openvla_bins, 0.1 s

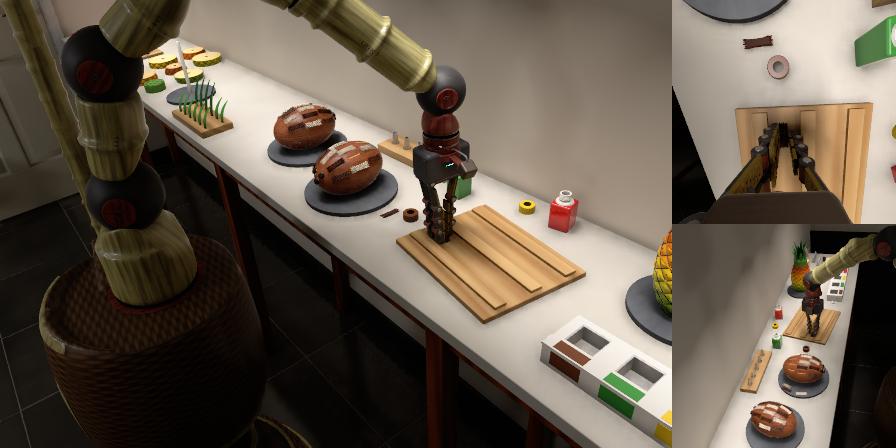R 204 8 1079, 11 82 56, 89 -33 31, 14. Base. Camera 1510, -11 -83 -55

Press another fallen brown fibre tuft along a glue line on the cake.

128 128 128 128 128 128 17 128 128 128
